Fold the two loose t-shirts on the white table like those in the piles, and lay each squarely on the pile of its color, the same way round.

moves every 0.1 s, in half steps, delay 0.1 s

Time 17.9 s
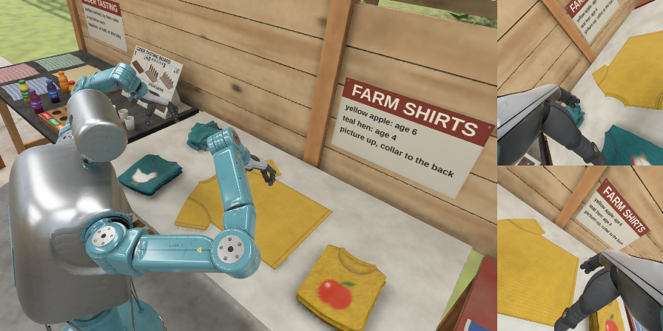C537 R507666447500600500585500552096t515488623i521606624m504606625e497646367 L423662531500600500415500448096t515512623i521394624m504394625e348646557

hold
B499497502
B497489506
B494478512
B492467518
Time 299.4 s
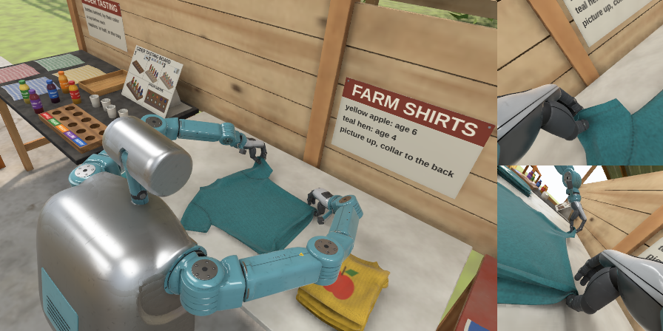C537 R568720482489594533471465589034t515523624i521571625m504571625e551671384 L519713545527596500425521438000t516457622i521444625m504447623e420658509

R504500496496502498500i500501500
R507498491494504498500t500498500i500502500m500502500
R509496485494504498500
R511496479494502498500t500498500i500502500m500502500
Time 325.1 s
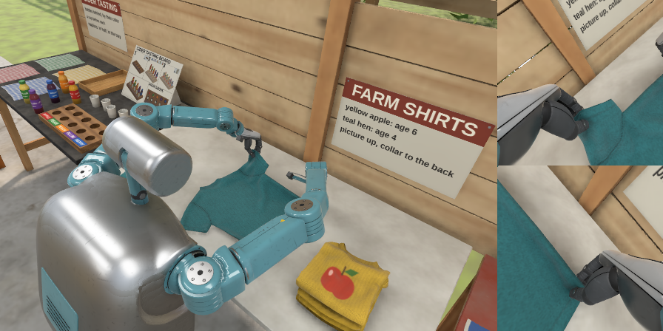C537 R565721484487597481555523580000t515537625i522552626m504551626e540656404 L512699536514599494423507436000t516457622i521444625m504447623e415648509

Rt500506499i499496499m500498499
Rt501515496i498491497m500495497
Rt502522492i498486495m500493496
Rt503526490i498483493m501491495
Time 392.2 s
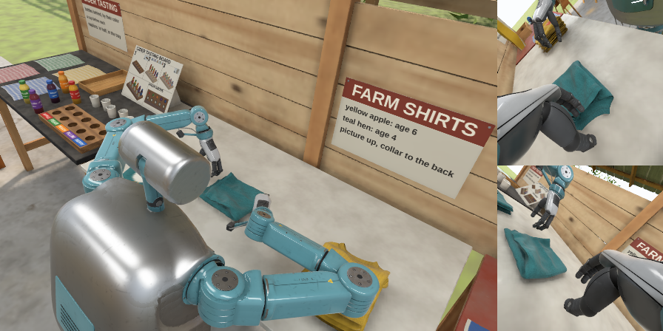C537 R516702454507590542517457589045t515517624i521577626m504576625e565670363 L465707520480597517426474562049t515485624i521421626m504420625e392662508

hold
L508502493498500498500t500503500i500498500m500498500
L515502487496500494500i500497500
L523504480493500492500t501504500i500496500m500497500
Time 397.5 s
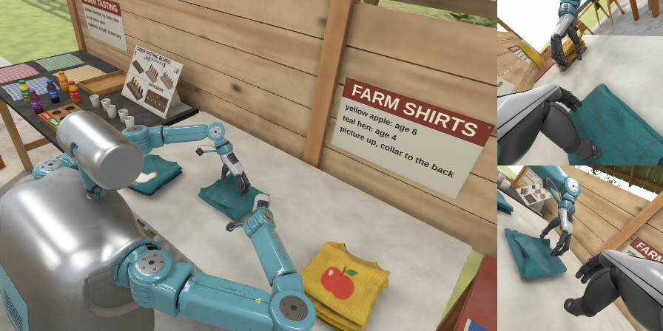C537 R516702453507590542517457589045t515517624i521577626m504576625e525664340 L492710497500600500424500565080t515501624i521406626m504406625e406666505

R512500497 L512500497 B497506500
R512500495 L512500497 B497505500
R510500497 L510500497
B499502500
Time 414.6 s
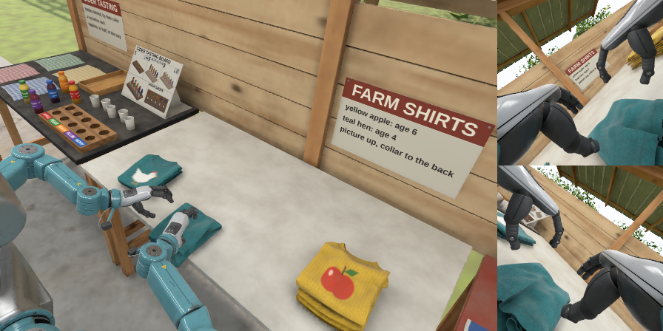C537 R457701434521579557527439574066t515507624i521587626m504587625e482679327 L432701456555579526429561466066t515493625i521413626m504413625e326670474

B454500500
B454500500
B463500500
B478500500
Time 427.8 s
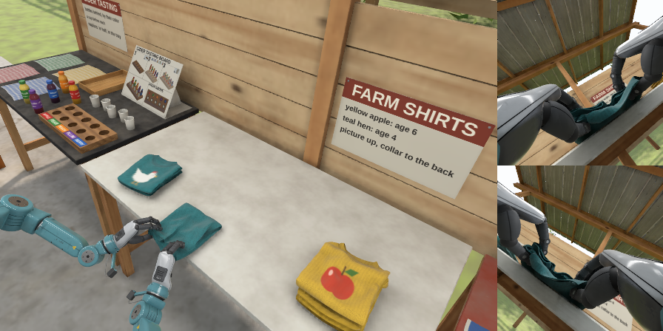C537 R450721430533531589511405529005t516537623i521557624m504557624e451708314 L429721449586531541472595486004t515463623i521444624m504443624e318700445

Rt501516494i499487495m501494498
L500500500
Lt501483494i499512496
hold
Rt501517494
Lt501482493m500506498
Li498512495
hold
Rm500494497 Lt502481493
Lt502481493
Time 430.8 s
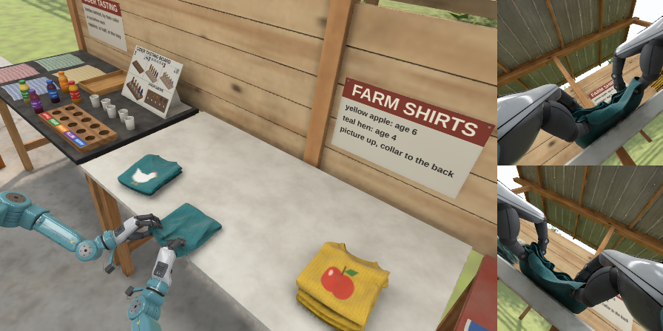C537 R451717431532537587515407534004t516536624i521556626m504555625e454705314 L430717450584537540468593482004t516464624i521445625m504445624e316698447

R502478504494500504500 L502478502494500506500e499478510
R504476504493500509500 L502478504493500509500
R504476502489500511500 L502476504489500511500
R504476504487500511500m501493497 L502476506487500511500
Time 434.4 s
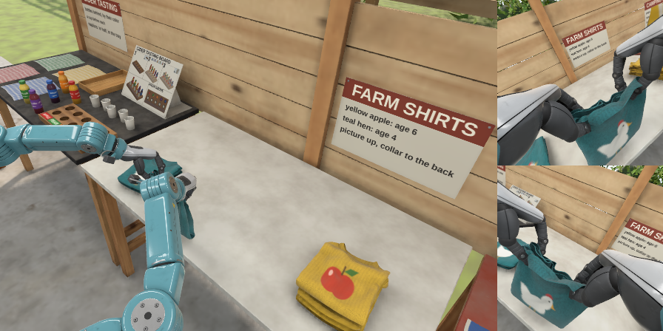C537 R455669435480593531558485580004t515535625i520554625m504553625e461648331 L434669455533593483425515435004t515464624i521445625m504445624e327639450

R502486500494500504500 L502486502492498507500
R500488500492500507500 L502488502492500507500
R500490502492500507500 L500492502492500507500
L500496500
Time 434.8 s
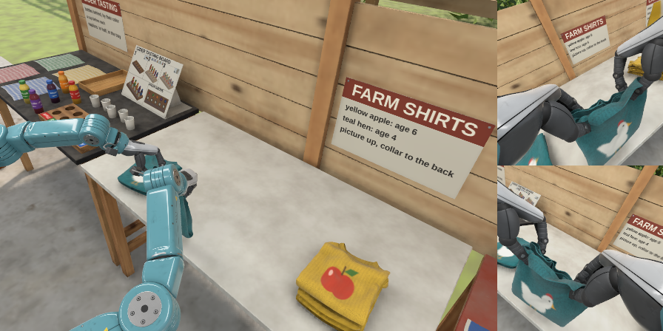C537 R455666435476594526558493581004t515535625i520554625m504553625e460646333 L434665455528594478425507434004t515464624i521445625m504445624e330638449

hold
hold
hold
hold
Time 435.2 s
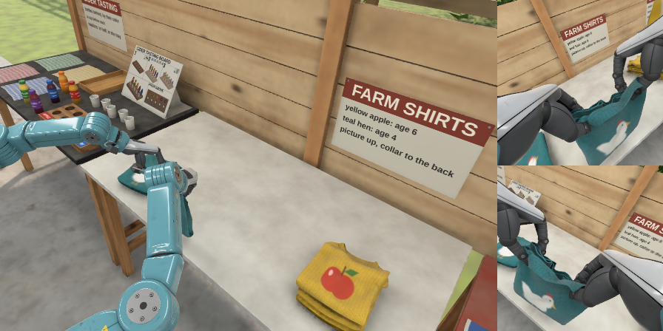C537 R455665435475594525558494581004t515535625i520554625m504553625e459646334 L434665454527594477425505434004t515464624i521445625m504445624e330638448

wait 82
B501501501
B505509508
B512521521
B518535534
B522545542
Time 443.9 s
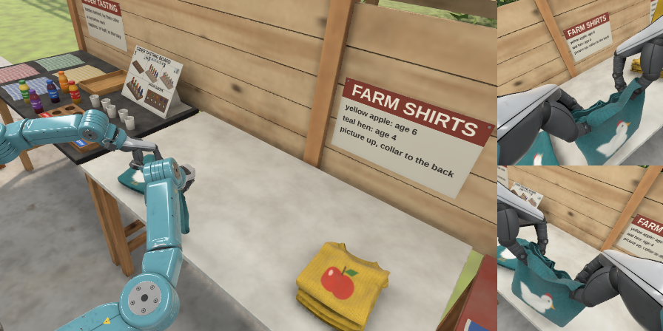C537 R451665442474593525556494583004t515535625i520554625m504553625e457646342 L429665461527594478427506432004t515464624i521445625m504445624e325638453

B524550546
B524549546
B522543542
B517533533
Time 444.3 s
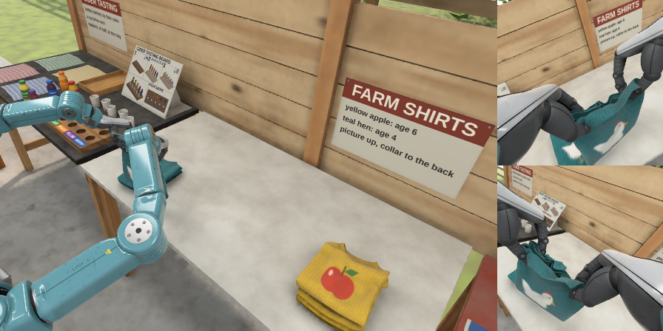C537 R423665480471594520544494589004t515535625i520554625m504553625e444646380 L399665495530594482437505423004t515464624i521445625m504445624e298638472

B510520520
L504496494
hold
R504498496500500502500
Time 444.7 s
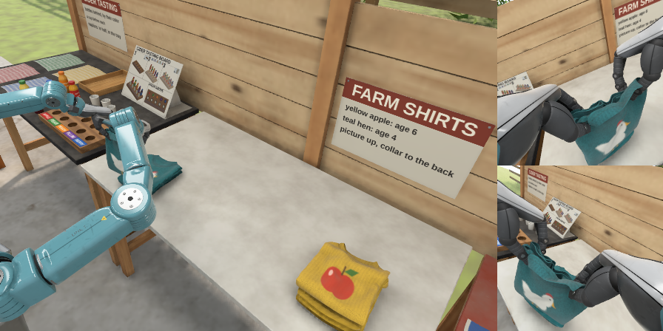C537 R408665497470594518538494592004t516535625i520554625m504553625e435646399 L382665511532593484442505419004t515464624i521445625m504445624e284638480

hold
hold
hold
hold
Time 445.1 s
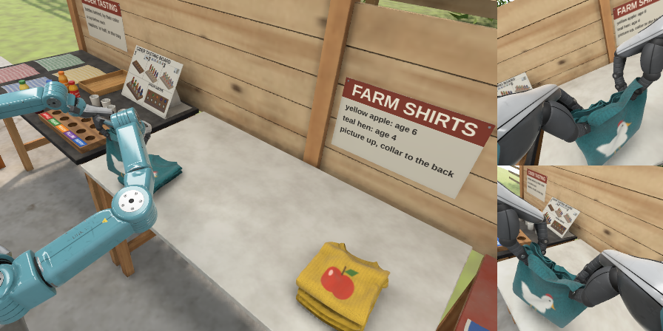C537 R409665495470594518538495592004t516535625i520554625m504553625e436646398 L384665509531594484442505419004t515464624i521445625m504445624e285638480

hold
hold
hold
hold
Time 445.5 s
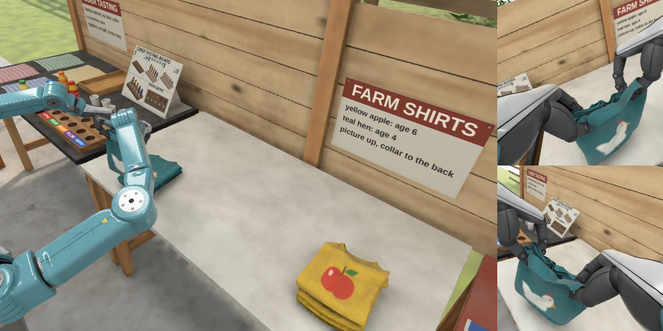C537 R409665495470594518538495592004t516535625i520554625m504553625e436646398 L384665509531594484442505419004t515464624i521445625m504445624e285638480

R500500498 L500500498
R498500496 L498500496 B501500500
R498500494 L496500496 B503500500
R498500494 L496500494 B504500500
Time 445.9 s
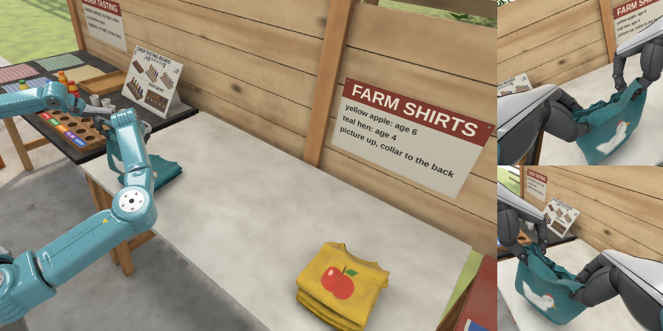C537 R408665495470594518538494592004t516535625i520554625m504553625e436646398 L384665509531594484442505419004t515464624i521445625m504445624e284637480

R495500492 L497500492 B505500500
R493500490 L495500488 B505500500
R493500488 L493500488 B506500500
R493500486 L491500487 B507500500
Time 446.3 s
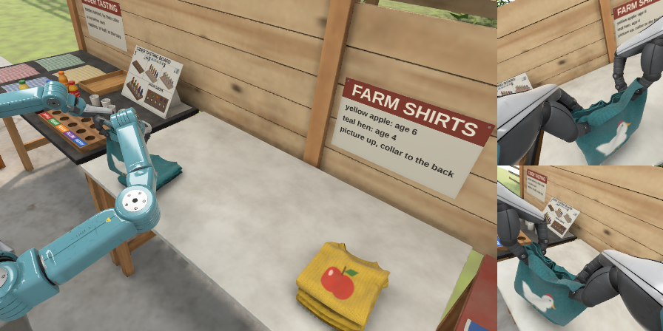C537 R409665495470594518538494592004t516535625i520554625m504553625e438646399 L384665509531594484442506419004t515464624i521445625m504445624e284637482

R491500485 L491500485 B509500500
R491500483 L491500483 B510500500
R491500483 L491500483 B510500500
R489500481 L489500481 B511500500
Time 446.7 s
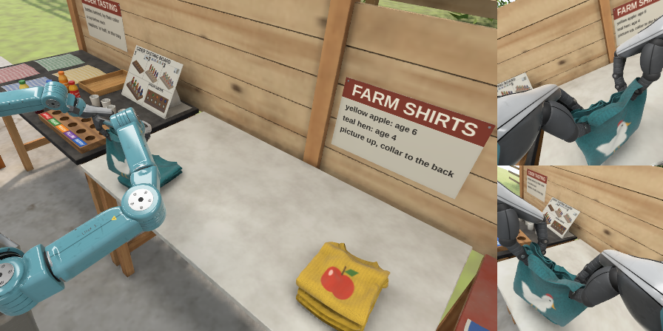C537 R409665495470594518538494592004t516535625i520554625m504553625e441646400 L384665509531594484442506419004t515464624i521445625m504445624e283637485

R488498477 L489500479 B512500500
R488500477 L488500477 B512500500
R488500477 L488500477 B513500500
R486498475 L486498475 B514500500
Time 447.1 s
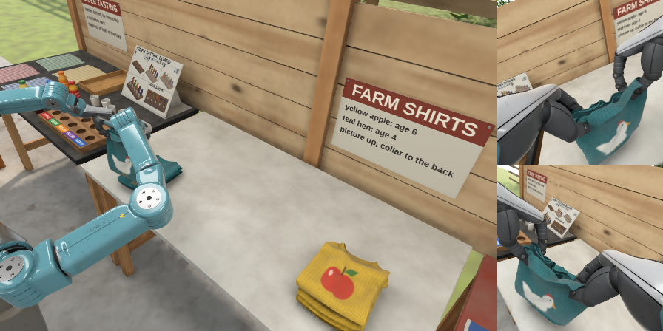C537 R409665495470593518538494592004t516535625i520554625m504553625e446646402 L384665509531594484442506419004t515464624i521445625m504445624e282636490

R486500475 L486500473 B514500500
R486502473 L484500473e480488495 B514500500
R484500471 L484498471 B515501500
R484498471 L484500471 B516501499
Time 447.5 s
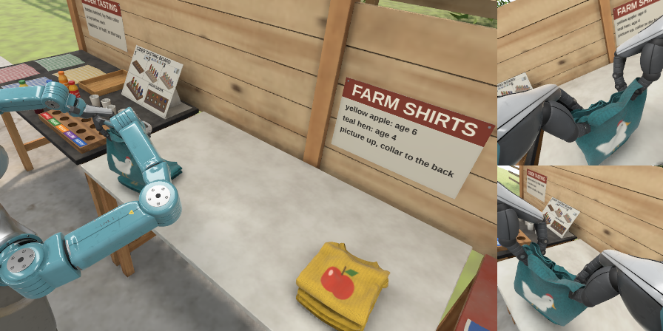C537 R409665495470594518539494592004t516535625i520554625m504553625e451646404 L384665509532594484442506419004t515464624i521445625m504445624e282635495

R484500473e509492481 L484502473 B516500499
R484500471 L484500471 B517500500
R484498467 L484498467 B517500500
R484500469 L484500469 B517500500
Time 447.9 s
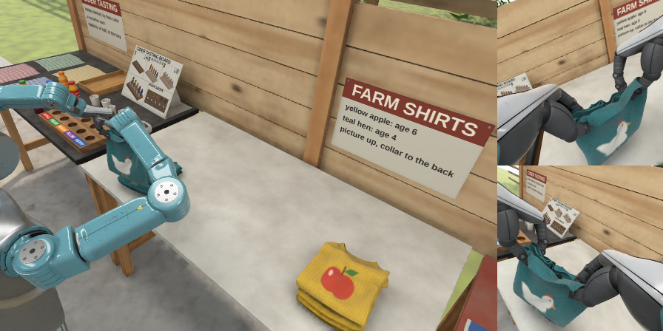C537 R409665495470593519539494592004t516535625i520554625m504553625e456644407 L384665509531594484442506419004t515464624i521445625m504445624e282634501

R484500469 L484500469 B517500500
R484500469 L484500469 B517500500
R482500469 L482500469 B517500500
R482500469 L484500469 B517501500
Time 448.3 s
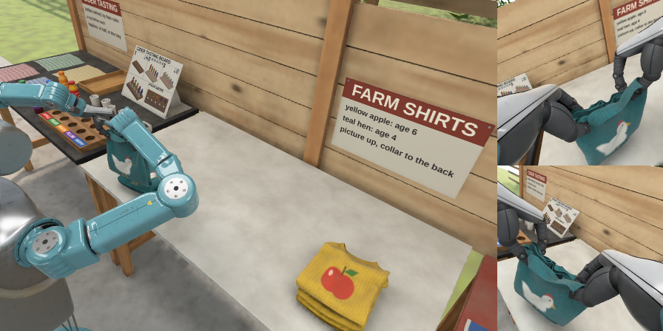C537 R409665495470593519539494592004t516535625i520554625m504553625e461644410 L384665509532594484442506419004t515464624i521445625m504445624e282633507

R484498469 L484500469 B517501500
R484500469 L482500469e487488493 B517500500
R484500469 L484500469 B516500500
R484500469 L486500471 B516500500
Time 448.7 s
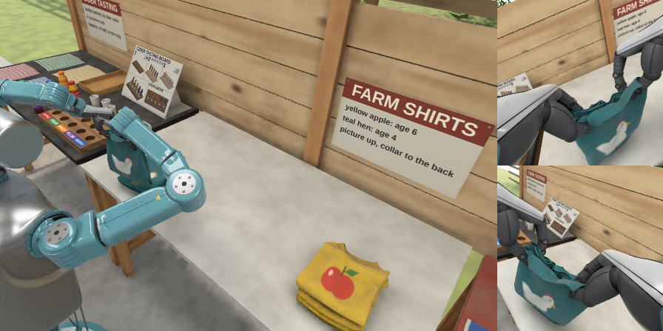C537 R409665495470593519539494592004t516535625i520554625m504553625e465644415 L384665509532594484442506419004t515464624i521445625m504445624e283632512

R484500471 L484498471 B516500500
R484500473e501488488 L484498473 B515500500
R486500473 L486500473 B515500500
R484498473 L484500473 B514500500
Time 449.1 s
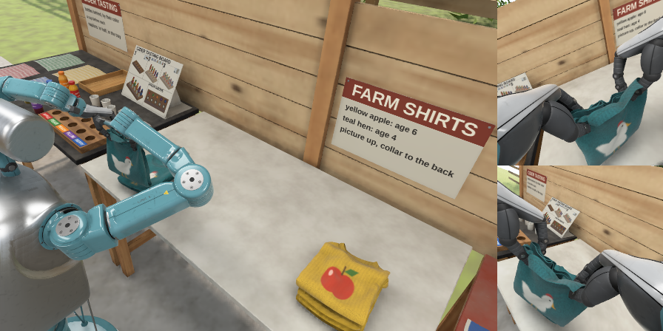C537 R409665495470593518539494592004t516535625i520554625m504553625e469643418 L384665509532594484442506419004t515464624i521445625m504445624e284630517

R486502475 L486502475 B514500500
R488500477 L486500477 B513501500
R488498477 L488498477 B513501500
R487500479 L489500479 B512500500
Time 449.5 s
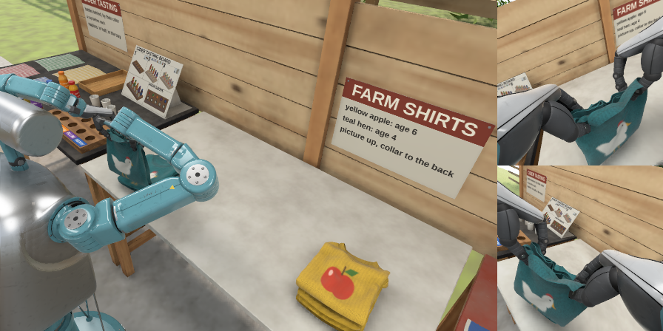C537 R409665495470593518539494592004t516535625i520554625m504553625e472641422 L384665509532594484442506419004t515464624i521445625m504445624e285629522

R489500481 L489500479 B511500500
R491500481 L491500481 B510500500
R491498483 L489500483 B509500500
R491500485 L491500485 B509500500
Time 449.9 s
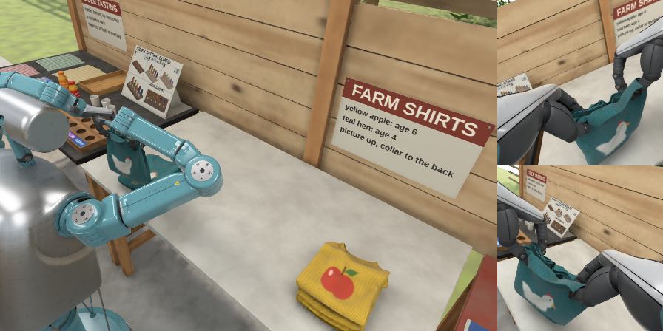C537 R409665495470593518539494592004t516535625i520554625m504553625e475640426 L384665509532594484442506419004t515464624i521445625m504445624e287628526

R493500486 L493500486 B508500499
R493500488 L493500488 B507500500
R495500488 L495500488 B505500500
R495500490 L495498490 B504500500
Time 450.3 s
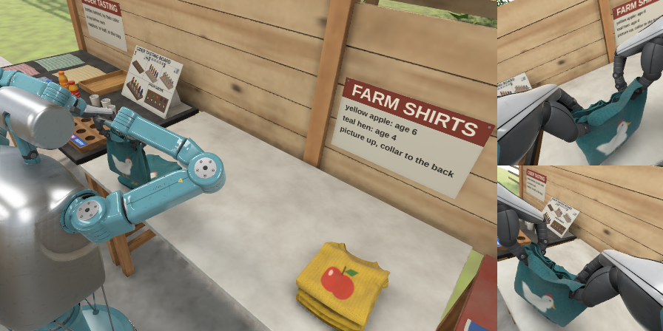C537 R409665495470594518539494592004t516535625i520554625m504553625e476640428 L384665509531594484442505419004t515464624i521445625m504445624e288628529

R495500492 L497500492 B504500500
L498500496
R498500498 L498500498 B502500500
hold
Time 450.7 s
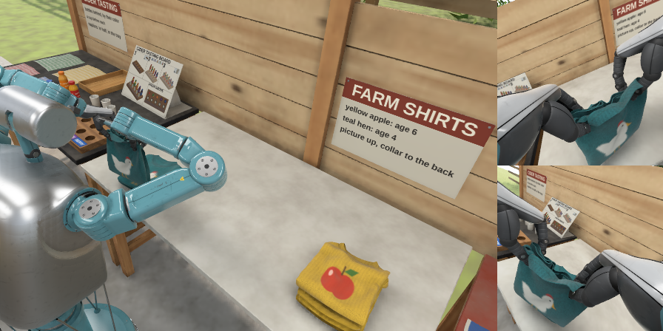C537 R409665495470593518539494592004t516535625i520554625m504553625e477639429 L384665509531594484442506419004t515464624i521445625m504445624e289627530

hold
hold
hold
hold
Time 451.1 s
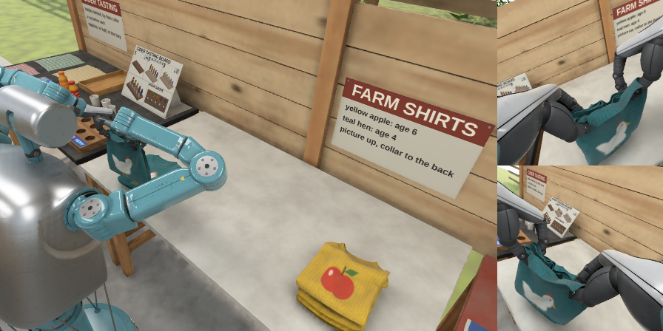C537 R409665495470594518539495592004t516535625i520554625m504553625e477639429 L384665509531594484442505419004t515464624i521445625m504445624e289627530

hold
hold
R500504500498500500500 L500504500498500500500
R500508502496500502500 L500508502496500502500
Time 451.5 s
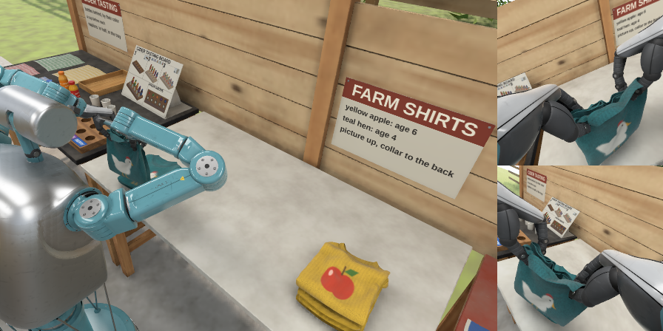C537 R409665495470594518539495592004t516535625i520554625m504553625e477639429 L384665509531594484442505419004t515464624i521445625m504445624e289627530

R500512504 L498512502496500502500
R500512502496498502500 L498512502496500502500
R500514502496498502500 L498514502496500502500
R500514504496500502500 L500514504496500502500
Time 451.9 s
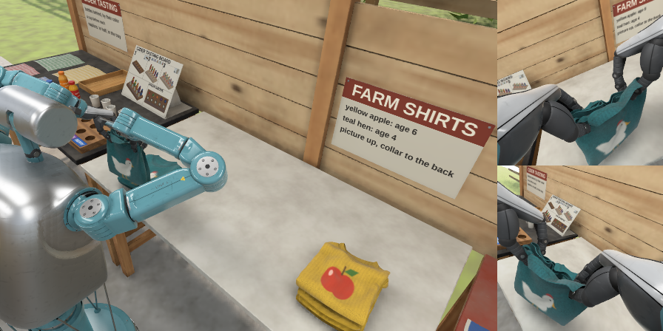C537 R409667495468594516538497592004t516535625i520554625m504553625e477641430 L384667509530593481442503419004t515464624i521445625m504445624e289629531

R500514504496500502500 L500514506496500502500
R500512506496500504500 L500512506496500502500
R503510508494500504500 L500510506494500502500
R505508510492500505500 L503508508492500505500
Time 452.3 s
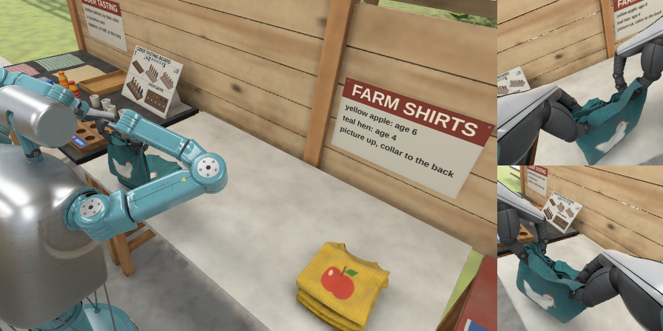C537 R409670496467593513538500593004t516535625i520554625m504553625e478643431 L384670510529593479442500419004t515464624i521445625m504445624e289631531

R507506512492500503500 L505508512492500505500m500506498
R507506514492500503500 L507506516492500505500
R509508517492500505500 L507506518492500505500
R509508519494500504500 L509506519492500505500t503479492
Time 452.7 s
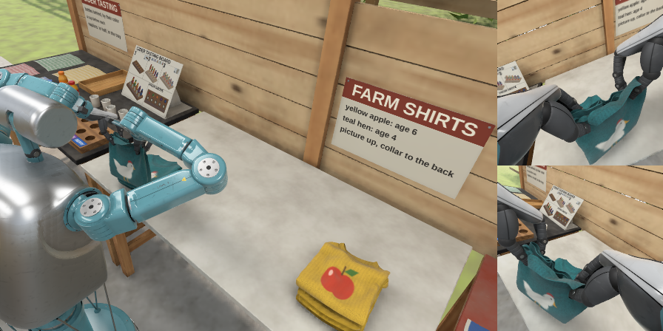C537 R410672498464593508538507592004t516535625i520554625m504553625e478644432 L385672512526593473442493419004t515464624i521445625m504445624e289632532

R509508519494500504500 L509508519494500502500
R509508517492500505500 L509508519494500502500
R509508519492500505500 L509508519492500505500
R509508519492500505500 L509508519492500505500
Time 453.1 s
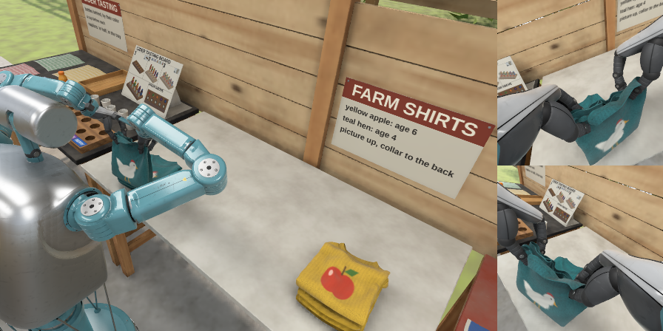C537 R412673502461592504538512592004t516535625i520554625m504553625e477646434 L386673515524592469442488419004t515464624i521445625m504445624e291634533

R509510521492500505500 L509510519492500505500
R509510521492500505500 L509510521492500505500
R511510521492500505500 L512510523492500505500
R512512523492500505500 L512512523492500505500e512506503
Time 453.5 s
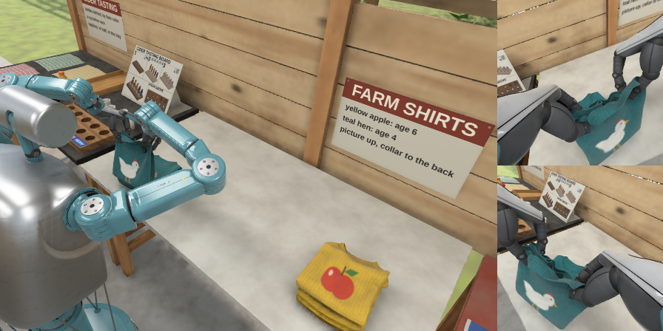C537 R414675506458591498537519591004t515535625i520554625m504553625e477647436 L388675520520591463443481420004t515464624i521445625m504446624e293637535

R512512523492500505500e495502512 L512512523492500505500e512502505
R512512523492500505500 L509512521492500505500
R511512521492500505500 L509512521492500505500
R509514519492500505500 L509514521492500505500
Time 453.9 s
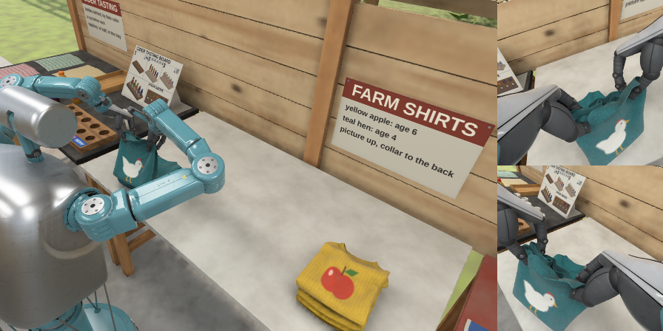C537 R416678511455589492536526590004t515535625i520554625m504553625e476648439 L391678525517589458443474422004t515464624i521445625m504446624e296638535

R509514519492500503500 L511514521492498505500
R509514519492500503500m501493497 L509514519492498505500
R509516519492500505500 L509514519492500503500
R511518519494500504500 L509516519492500503500
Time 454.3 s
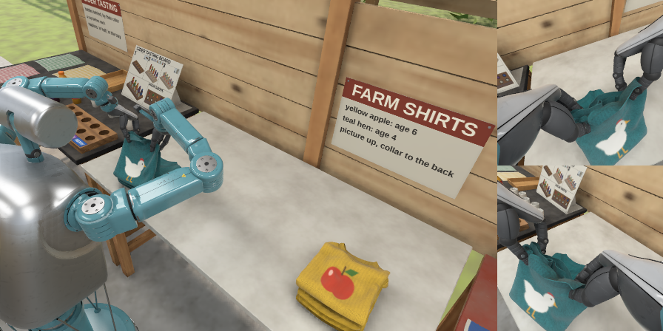C537 R418681515453587487535532588004t515535625i520554625m504553625e474650442 L393681529514587453445468423004t515464624i521445625m504446624e299640536

R509518519494500504500 L509518517494500504500
R509516519494500502500 L509518517494500504500
R509516517492500503500 L509518517494500504500
R509518517492500505500 L509518519492500503500
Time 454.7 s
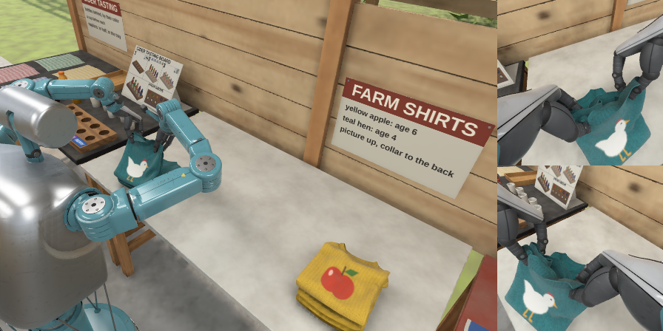C537 R420684519450585483534537586004t516535625i520554625m505553625e473652445 L394684533512585449445462425004t515464624i521445625m504446624e302643537

R509518517494500504500 L509518517492500503500
R509518517494502504500 L509518517494500504500
R507518516494500504500 L509518515494500504500
R507520514492500503500 L507520516494500504500
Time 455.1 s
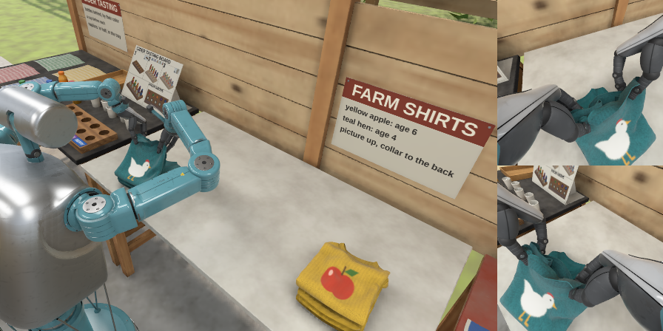C537 R422687522448583479533542584004t515535625i520554625m505553625e471655448 L396687536510583444446458427004t515464624i521445625m504446624e305645538

R507520516494500502500 L507518516494500502500
R507518516494500502500 L507518516494500502500
R509520513496500502500 L509520513494500502500
R509520513496500502500 L509520513496500502500e516504499
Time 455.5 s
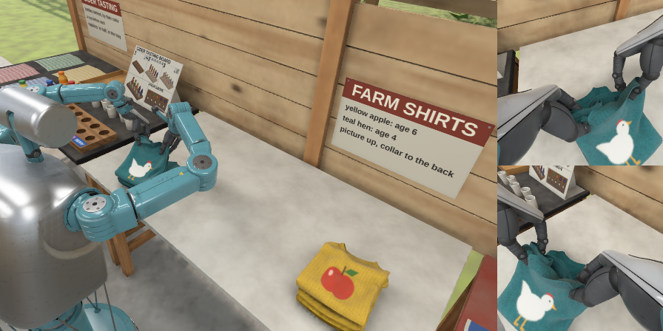C537 R423692525446580475532548582004t515535625i520554625m505553625e469657451 L398692539508580440447452429004t515464624i521445625m504446624e309648538

R507520514496500502500 L507520514496500502500
R507520514494500502500 L507520514496500502500
R507522512494500502500 L505522512494500504500
R507522512494500502500 L507520512
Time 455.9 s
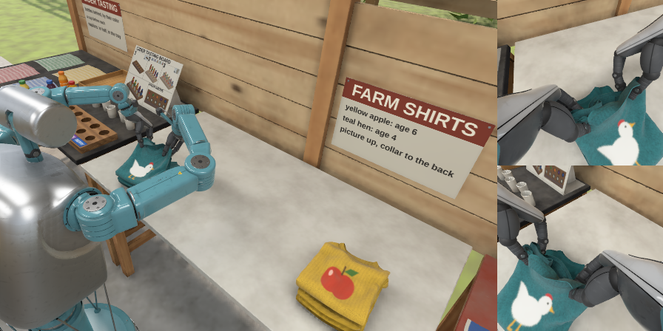C537 R425696528444578472531551580004t515535625i520554625m505553625e467659453 L399696542506578438448449431004t515464624i521445625m504446624e312650538

R507518512496500502500 L507518512496500502500
R505518512496502502500 L505518512496500502500
R505518510496502502500 L505518510494500502500
R505518508496500502500 L505518508494500502500
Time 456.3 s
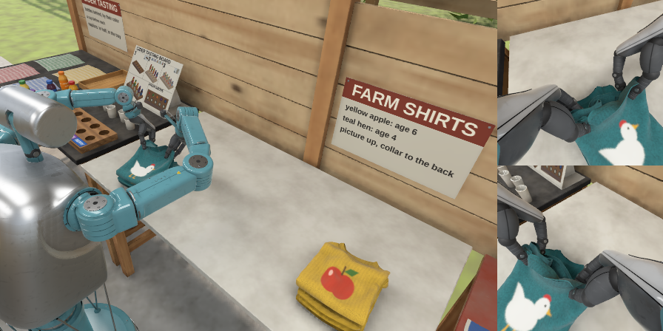C537 R426700531443576469530554578004t515535625i520554625m505553625e465661456 L401700545504576435449446433004t515464624i521445625m504446624e315653538

R505514508496500502500 L505516508496500502500
R503514508496500502500 L503514508498498502500
R503514508496500502500 L502514506498500502500
R502516506 L502514506498500502500
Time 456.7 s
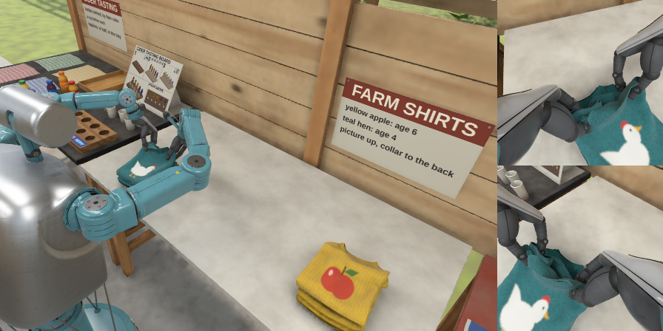C537 R427703532441574467529557577004t515535625i520554625m505553625e463662458 L401703546503574433451443435004t515464624i521445625m504446624e318655538

R502514506498500502500 L504514506496500502500
R502514506 L503514508
R504512506496500500500 L502514506498500500500
R504512506496500500500 L502512504498500500500
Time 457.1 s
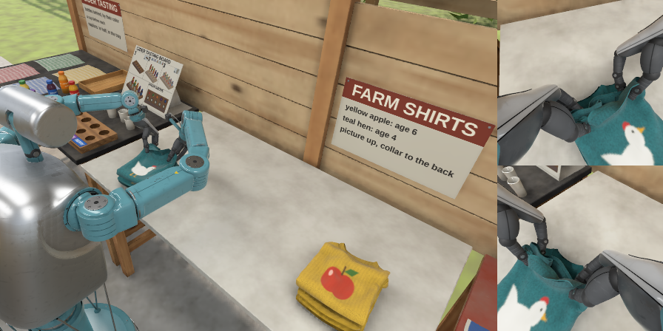C537 R427706533440573466528559576004t515535625i520554625m505553625e462664459 L402706547502573431451441436004t515464624i521445625m504446624e321657537

R502510504496500502500 L502510504496500502500
R500510504 L502510504
R500508502498500502500 L502508504498500502500
R502506502 L500504504498500502500
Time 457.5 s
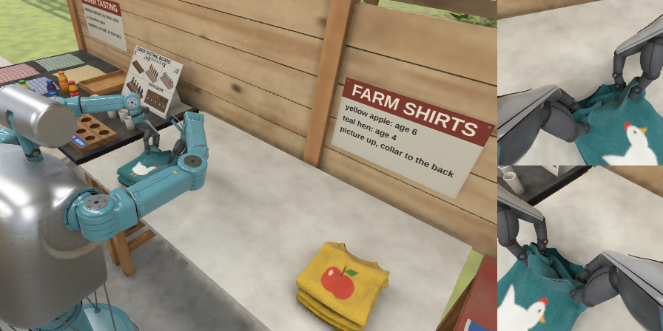C537 R428708534440571464528561574004t515535625i520554625m505553625e460665461 L402709548502571430452439437004t515464624i521445625m504446624e322659537

R502504502498500500500 L500502502
R500502500
hold
hold
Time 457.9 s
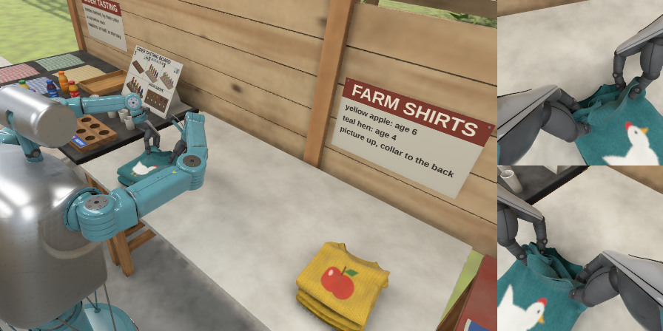C537 R428710535439570463527562573004t515535625i520554625m505553625e459665462 L402709549501570429452438438004t515464624i521445625m504446624e324659537

hold
hold
L500500500
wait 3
R498500500504500500500t502521492i500487495m500495497 L500500500502500498500t502481493i499511496m501505498
R498500500506500498500t501513496i501494498m499499499 L500500500506500496500t501489497i499505498m501501499
R500500500508500495500t500503499i501502500m499505500e511492489 L500500502508500495500t501498499i500498500m500497500
